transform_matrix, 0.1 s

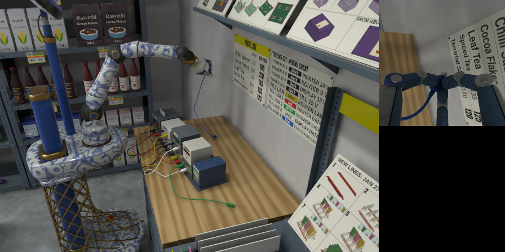R 723 -87 1267, 78 23 -59, 53 -74 41, 8, tips 0 -15 133, 8 4 131, -11 7 133. Base. Camera -93 -1525 1790, 38 80 -46, 90 -44 -2
matrix: 0.344 0.529 0.775 0.723 0.627 -0.744 0.229 -0.087 0.699 0.407 -0.588 1.267; gripper: 0.008; thumb: 0.000 -0.015 0.133; index: 0.008 0.004 0.131; middle: -0.011 0.007 0.133
base: 0.000 0.000 0.000

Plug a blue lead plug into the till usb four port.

matrix: 0.359 0.504 0.785 0.714 0.617 -0.760 0.206 -0.089 0.701 0.410 -0.584 1.292; gripper: 0.000; thumb: 0.000 -0.011 0.131; middle: -0.009 0.003 0.131
